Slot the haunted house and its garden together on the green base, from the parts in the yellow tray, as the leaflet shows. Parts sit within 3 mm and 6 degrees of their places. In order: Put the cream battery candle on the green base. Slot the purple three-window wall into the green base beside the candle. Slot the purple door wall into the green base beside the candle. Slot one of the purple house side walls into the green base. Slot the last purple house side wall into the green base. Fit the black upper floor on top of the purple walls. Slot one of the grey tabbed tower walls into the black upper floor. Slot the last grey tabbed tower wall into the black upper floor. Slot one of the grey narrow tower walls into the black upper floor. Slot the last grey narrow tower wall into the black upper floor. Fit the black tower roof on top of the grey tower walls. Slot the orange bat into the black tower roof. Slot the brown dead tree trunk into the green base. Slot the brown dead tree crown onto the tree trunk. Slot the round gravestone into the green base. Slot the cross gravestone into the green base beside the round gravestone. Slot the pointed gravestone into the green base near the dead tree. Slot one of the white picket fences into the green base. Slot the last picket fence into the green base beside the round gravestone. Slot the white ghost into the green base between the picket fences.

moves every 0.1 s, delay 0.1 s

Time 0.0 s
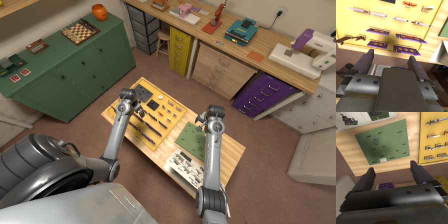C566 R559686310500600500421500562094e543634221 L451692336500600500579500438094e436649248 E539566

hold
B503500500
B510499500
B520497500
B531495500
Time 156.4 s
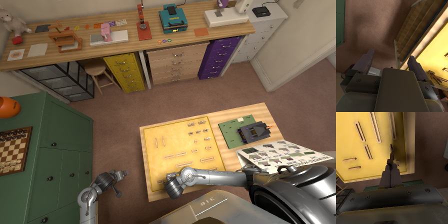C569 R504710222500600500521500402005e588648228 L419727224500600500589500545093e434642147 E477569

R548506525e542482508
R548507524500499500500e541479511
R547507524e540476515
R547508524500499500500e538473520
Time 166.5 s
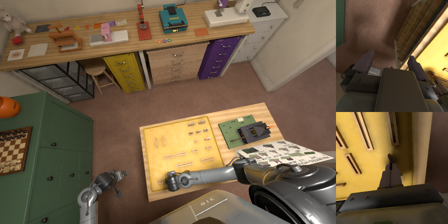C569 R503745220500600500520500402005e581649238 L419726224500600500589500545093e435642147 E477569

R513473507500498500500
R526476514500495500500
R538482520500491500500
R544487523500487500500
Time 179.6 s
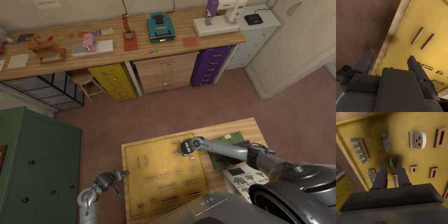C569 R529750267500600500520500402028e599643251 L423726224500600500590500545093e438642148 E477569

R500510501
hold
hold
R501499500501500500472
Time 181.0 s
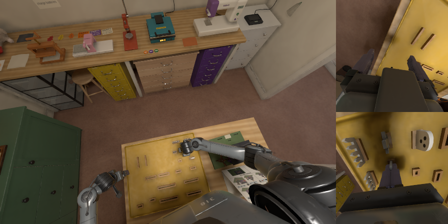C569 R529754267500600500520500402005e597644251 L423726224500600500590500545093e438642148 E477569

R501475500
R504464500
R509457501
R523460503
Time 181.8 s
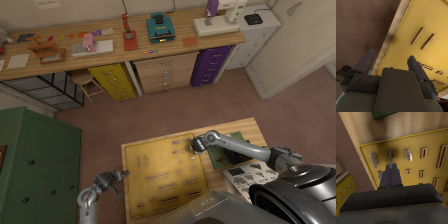C569 R547730269500600500521500402005e616635248 L423726225500600500590500545093e438642148 E477569

R553504507500498500500
R552507507500498500500
R552510507500498500500
R552513507
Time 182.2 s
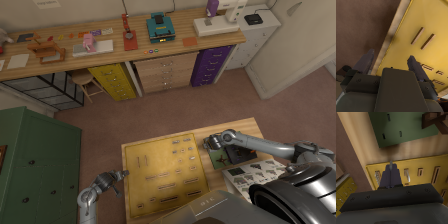C569 R570732272500600500524500403005e630621250 L423726224500600500590500545093e438642148 E477569

R550515507500499500500
R547520507500499500500
R542525505500499500500
R530526503
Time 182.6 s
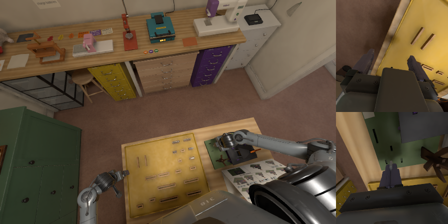C569 R591740275500600500526500403005e636613251 L423726225500600500590500545093e438642148 E477569

R517523502
R506515501
R502507501
R500503500
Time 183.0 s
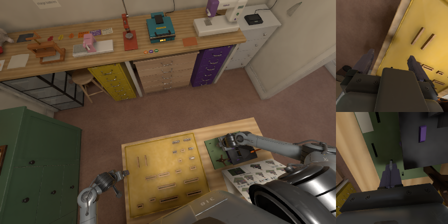C569 R598749276500600500526500403005e634617250 L423726224500600500590500545093e438642148 E477569

hold
hold
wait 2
R500502500500499500500
R501504500
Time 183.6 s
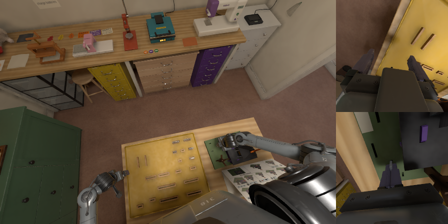C569 R598749276500600500526500404005e633617250 L423726224500600500590500545093e438642148 E477569

R500504500
R500504500
R500504500
R500504500
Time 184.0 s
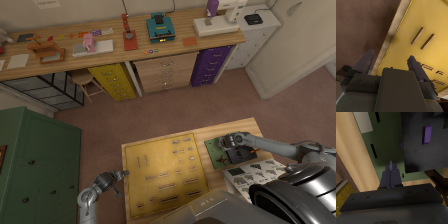C569 R598751276500600500527500404005e632618249 L423726224500600500590500545093e438642148 E477569

R500504500
R500505500
R500504500
R500504500
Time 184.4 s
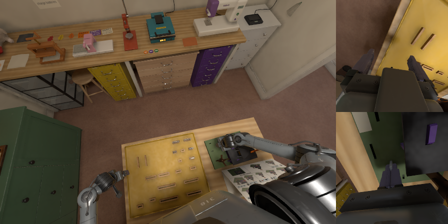C569 R598753276500600500527500404005e631620249 L423726224500600500590500545093e438642148 E477569

hold
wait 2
R500500500500500500513
hold
hold
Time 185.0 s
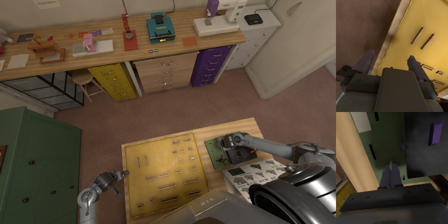C569 R598754276500600500527500404005e631620249 L423726224500600500590500545093e438642148 E477569

hold
hold
R500500500
R500498500500500500510
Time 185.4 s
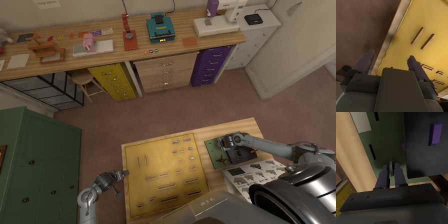C569 R598754276500600500527500404018e631620249 L423726224500600500590500545093e438642148 E477569

R500487500
R498475500
R487470499
R471471497500501500500
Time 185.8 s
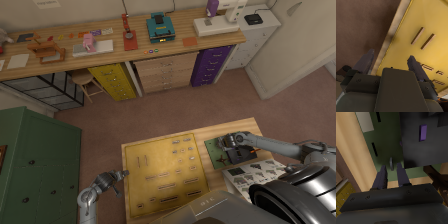C569 R596745276500600500527500404028e635614250 L423726225500600500590500545093e438642148 E477569

R458479495
R453487495500502500500
R450492495500503500500
R449494494
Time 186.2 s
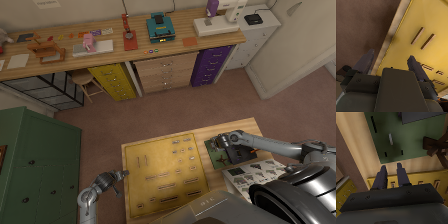C569 R579738274500600500524500403028e634616250 L423726224500600500590500545093e438642148 E477569

R449496494500502500500
R450499494500502500500
R453503495500502500500
R457507496500502500500
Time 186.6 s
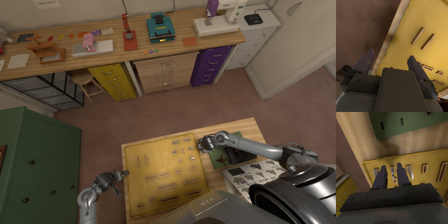C569 R554737271500600500521500402028e621631248 L423726224500600500590500545093e438642148 E477569

R469512497
R483514497
R494509499
hold
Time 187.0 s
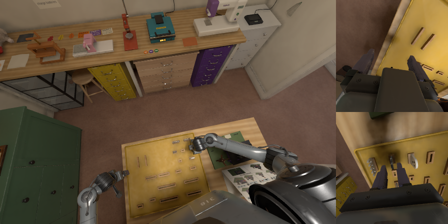C569 R545742270500600500520500402028e613636248 L423726224500600500590500545093e438642148 E477569

hold
R500500500
R500502500
R500511500
R499519501
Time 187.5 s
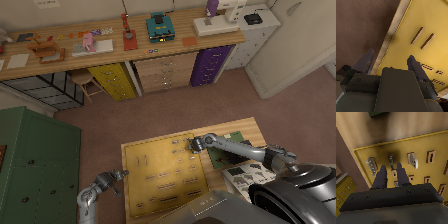C569 R545742270500600500520500402028e613636248 L423726224500600500590500545093e438642148 E477569

R499521500
R500518500
R501510500
hold
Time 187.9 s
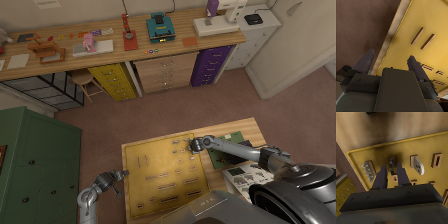C569 R545751270500600500520500402028e609639249 L423726224500600500590500545093e438642148 E477569

hold
R500500500500501500472
hold
hold
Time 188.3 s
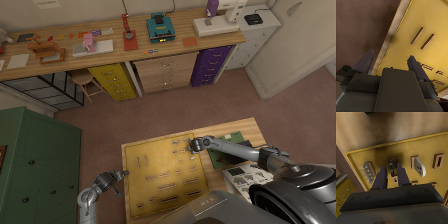C569 R545751270500600500519500402028e609639249 L423726224500600500590500545093e438642148 E477569

hold
hold
hold
hold
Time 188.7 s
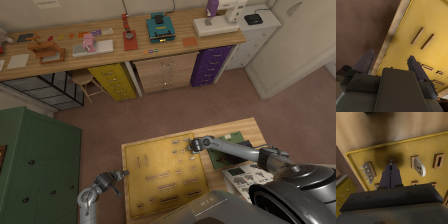C569 R545751270500600500519500402005e609639248 L423726224500600500590500545093e438642148 E477569

hold
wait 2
R500489500
R501476500
R508467502500499500500
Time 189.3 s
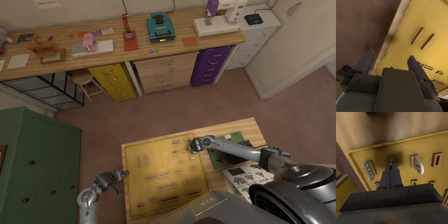C569 R545748270500600500519500402005e610638248 L423726224500600500590500545093e438642148 E477569

R518466504
R533477508499499500500
R545491511499498500500
R550500513500497500500
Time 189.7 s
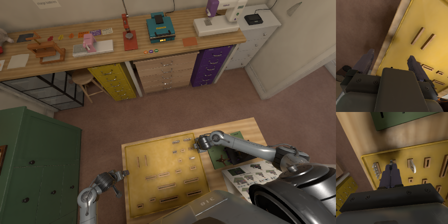C569 R555736273500600500521500402005e620632248 L423726224500600500590500545093e438642148 E477569

R550505513500497500500
R548511512500497500500
R544515511500498500500
R533517508500498500500
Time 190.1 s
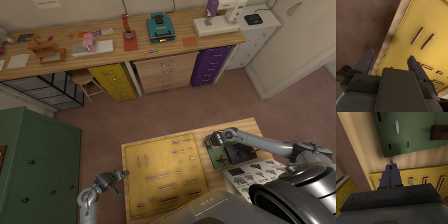C569 R577740278500600500526500403005e629621251 L423726225500600500590500545093e438642148 E477569

R521518505
R509514502
R502507500
R500502500
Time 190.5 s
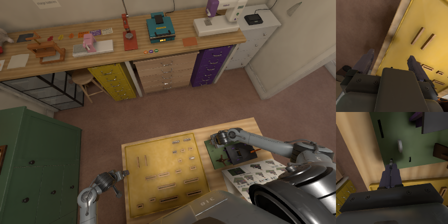C569 R585746280500600500527500404005e630621251 L423726224500600500590500545093e438642148 E477569

hold
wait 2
R500501500
R501503500
R501504500
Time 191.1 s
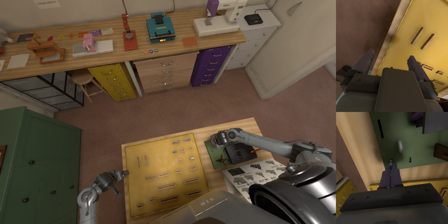C569 R585747280500600500527500404005e629621251 L423726224500600500590500545093e438642148 E477569

R500504500
R499505500
R500505500
R500504500
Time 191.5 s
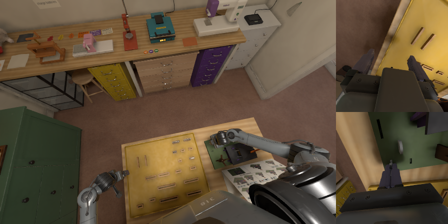C569 R585749280500600500527500404005e628623251 L423726224500600500590500545093e438642148 E477569

R500504500
R500504500
R500504500
R501504500
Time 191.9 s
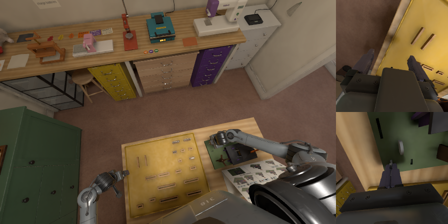C569 R585751280500600500527500404005e627624251 L423726224500600500590500545093e438642148 E477569

hold
hold
R500500500500500500513
hold
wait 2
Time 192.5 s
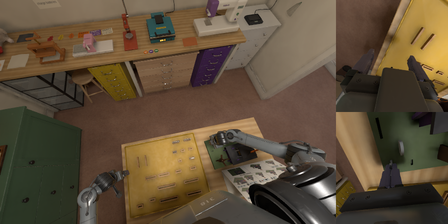C569 R585751280500600500527500404005e627624251 L423726224500600500590500545093e438642148 E477569

hold
hold
R500498500500500500510
R500486500
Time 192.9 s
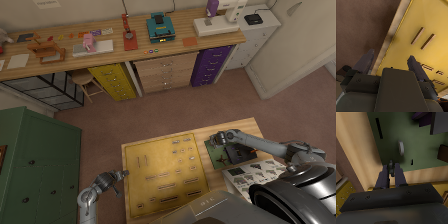C569 R585751280500600500527500404025e627624251 L423726224500600500590500545093e438642148 E477569

R497473499
R482469496
R464473492500501500500
R451481489500502500500
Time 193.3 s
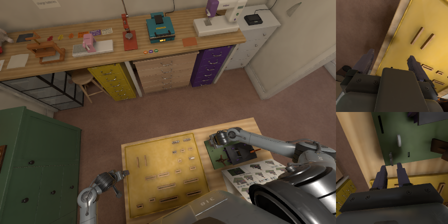C569 R576738279500600500526500403028e629619252 L421725226500600500590500544093e437641149 E477569

R448489488
R446494487500501500500
R445496488500502500500
R445497487500502500500
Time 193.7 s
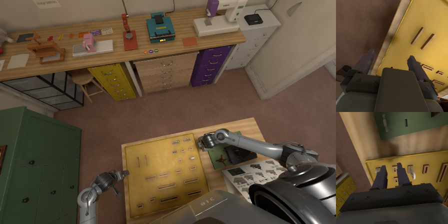C569 R557735274500600500524500403028e624628250 L423726224500600500590500545093e438642148 E477569

R446498487
R446500488500502500500
R447502488
R449505488500501500500
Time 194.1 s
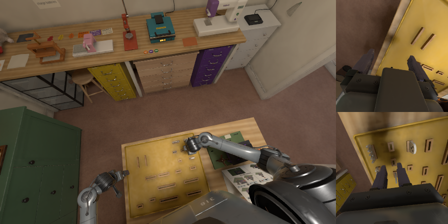C569 R533735268500600500522500402028e608639247 L423726224500600500590500545093e438642148 E477569

R452508489500501500500
R465512492
R479514495
R492510498
